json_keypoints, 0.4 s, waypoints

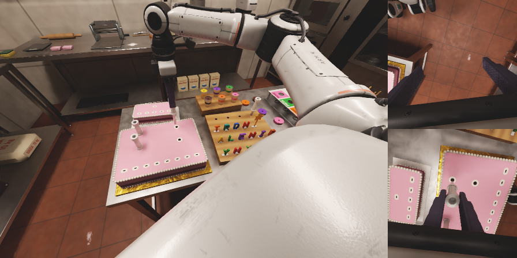R 523 -254 231, 0 0 -100, -90 43 0, 27. L 360 360 327, 0 1 -100, 0 100 1, 128. Base. Head -39 48. Camera 131 -49 553, 52 -42 -75, -63 -78 0
{"right": {"points": [523.6, -254.6, 351.0, 544.5, -264.5, 231.0, 501.9, -244.4, 231.1]}, "left": {"points": [359.4, 359.0, 446.9, 359.5, 434.0, 327.6, 359.6, 286.0, 326.3]}, "base": [0.0, 0.0, 0.000], "head": [-0.682, 0.842]}

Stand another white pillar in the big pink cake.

{"right": {"points": [521.8, -258.5, 314.2, 540.8, -267.6, 194.2, 501.9, -249.2, 194.3]}, "left": {"points": [359.2, 358.7, 447.2, 359.4, 433.7, 327.9, 359.4, 285.7, 326.5]}}
